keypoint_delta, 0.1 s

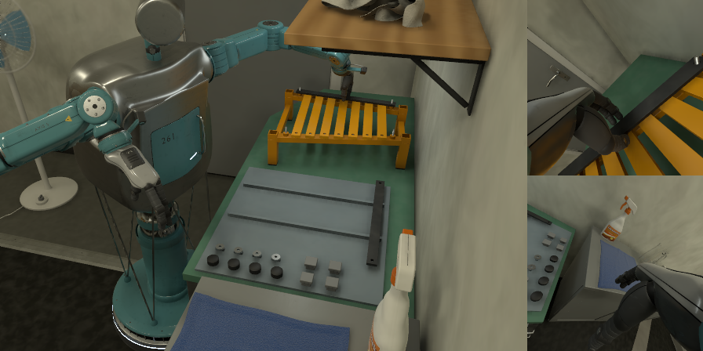R -238 590 741, 0 100 0, 69 0 -73, 96, tips 15 -12 123, 21 106 124, 4 106 125. L 294 718 1563, 0 100 1, -33 1 -95, 29, tips 16 -24 124, 24 -68 126, 7 -69 125. Base. Camera 852, 0 57 82, 100 1 0

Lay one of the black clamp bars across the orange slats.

R500500500i500500500 L500487499498500496501500504t501503500i500499500m500501500 B500500500
